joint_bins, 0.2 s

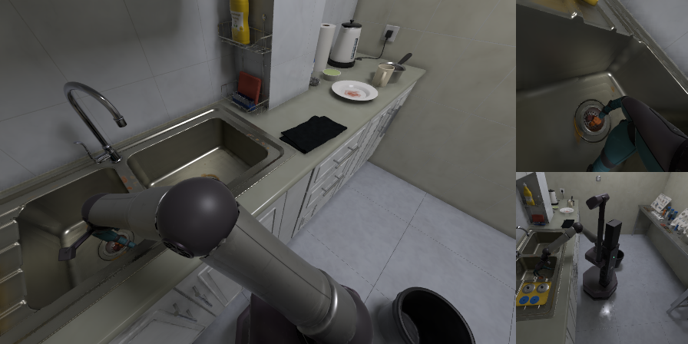R joints -71 45 0 73 3 29 -4, 253 624 725, -3 -8 -100, 29 95 -9, 96, tips 13 -28 115, 21 82 125, 4 115 124, -9 33 68, -20 33 62. Torso joints 451. Base. Head 2 48. Camera 19 159 1334, 67 2 -74, 4 -100 0

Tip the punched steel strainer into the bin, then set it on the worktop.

128 135 129 132 127 117 129 255 128 128 128 128 128 128 128 128 128 128 128 128 128 128 128 128 128 128 128 128 128
